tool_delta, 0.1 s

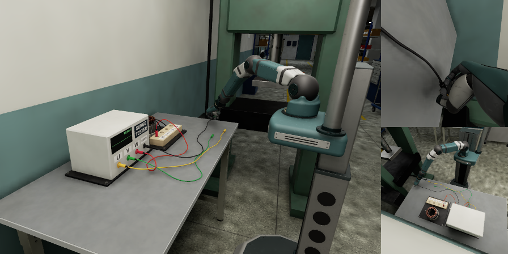R 179 546 1680, 26 89 38, -81 -1 58, 2, tips 18 34 106, 18 57 108, 6 44 64. Base. Camera 572, 1 34 94, 100 -2 0

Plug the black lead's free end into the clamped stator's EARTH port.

R511505462497507508498t500504498i501495497m500501499 B500500500
